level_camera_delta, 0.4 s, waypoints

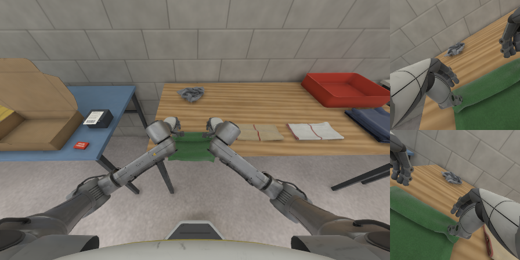R 82 559 474, -15 97 21, -1 -21 98, 31, tips 15 27 134, 25 74 135, 6 75 136, -11 75 131. L -98 557 476, 14 97 21, 1 21 -98, 32, tips 15 -27 134, 25 -75 135, 6 -74 135, -11 -75 131. Base. Head 0 49. Camera 622, 0 75 66, 100 0 0

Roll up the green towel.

R500515534444492498499t500500500i500500500m500500500r500500500 L499517535444508501500t500500500i500500500m500500500r500500500 B500500500
